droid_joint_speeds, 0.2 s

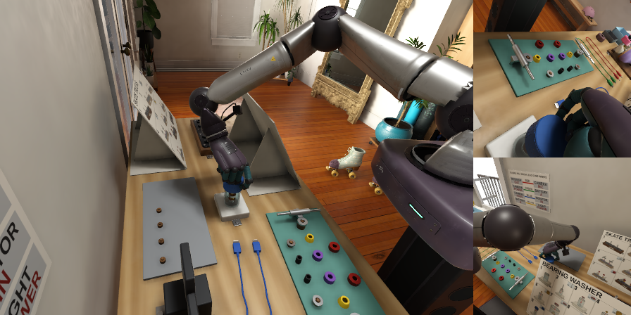R joints 57 77 52 77 144 -82 45, 450 -174 102, -1 -1 -100, -68 74 0, 34, tips 16 13 112, 15 79 112, 7 45 63, -10 42 57, -22 41 52. Torso joints 803. Base. Camera 497 379 562, -7 -83 -56, -100 3 8

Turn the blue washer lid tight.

[0.24, 0.13, 0.21, 0.06, -0.05, 0.14, 0.49, 0.81, 0.000, 0.000, 0.000, 0.000, 0.000, 0.000, 0.000, 0.000, 0.000, 0.000, 0.000, 0.000, 0.000, 0.000, 0.000, 0.002, 0.000, 0.000, 0.00]
